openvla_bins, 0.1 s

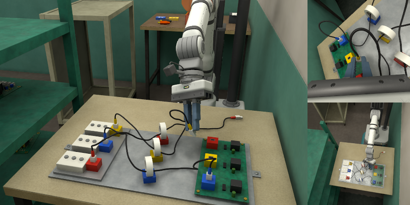R 106 66 798, 0 99 -17, -74 12 67, 13. Base. Camera 519, 0 -89 -45

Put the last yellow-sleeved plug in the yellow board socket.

130 134 124 128 116 135 0 128 128 128
